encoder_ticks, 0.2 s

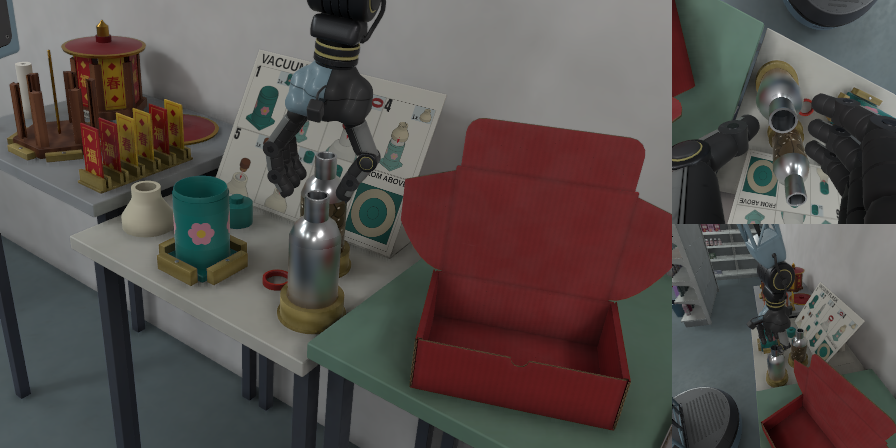R joints 52 53 20 114 -36 21 -95, 524 -312 194, -1 8 -100, 0 100 8, 54, tips 0 -40 176, 30 38 178, 0 38 178, -30 38 178. Torso joints 784. Camera -378 -562 622, 86 21 -47, 27 -96 6
2642,2654,2275,3350,1634,2290,972,54,0,-40,176,30,38,178,0,38,178,-30,38,178,784

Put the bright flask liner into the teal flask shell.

2630,2675,2259,3341,1626,2272,978,56,0,-40,177,30,38,178,0,38,178,-30,38,178,784
